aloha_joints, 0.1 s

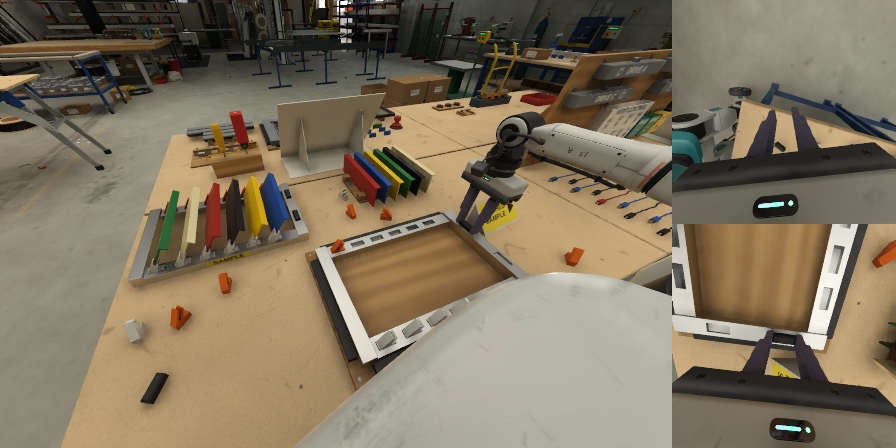R joints 97 100 -99 92 -91 88 -85, 308 -612 56, 0 0 -100, 97 -23 0, 41. L joints 119 72 -106 113 103 -97 -36, 390 351 168, 0 0 -100, 97 22 0, 29. Torso joints 358. Base. Head -34 43. Camera 138 -46 483, 60 -41 -68, -57 -82 0
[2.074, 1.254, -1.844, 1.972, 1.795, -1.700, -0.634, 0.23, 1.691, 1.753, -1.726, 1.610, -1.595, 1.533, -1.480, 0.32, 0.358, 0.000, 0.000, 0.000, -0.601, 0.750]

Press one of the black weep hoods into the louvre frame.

[2.073, 1.248, -1.844, 1.970, 1.796, -1.700, -0.631, 0.23, 1.679, 1.749, -1.744, 1.603, -1.592, 1.504, -1.483, 0.01, 0.358, 0.000, 0.000, 0.000, -0.599, 0.750]
